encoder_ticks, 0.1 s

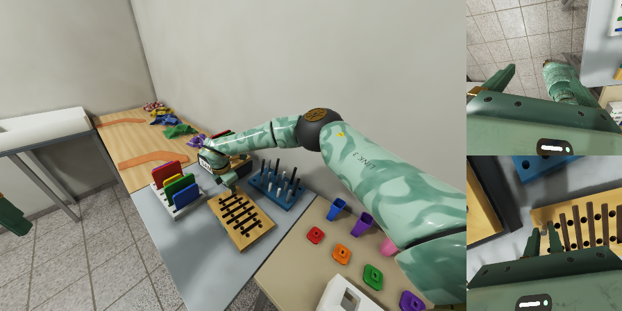R joints 109 19 -122 75 -114 91 -73, 589 -193 64, 5 -29 -95, -98 -20 1, 18. L joints 135 60 -107 111 151 -119 90, 449 301 283, -1 0 -100, 0 -100 0, 110. Torso joints 259. Base. Head -22 35. Camera 181 -33 531, 76 -31 -58, -38 -93 0
3284,2260,661,2905,748,3079,1218,18,3584,2731,830,3308,3760,692,3068,110,259,0,0,2048,1795,2449

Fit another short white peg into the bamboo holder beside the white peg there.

3305,2265,662,2917,755,3093,1209,18,3583,2731,830,3308,3760,692,3069,110,259,0,0,2048,1793,2449
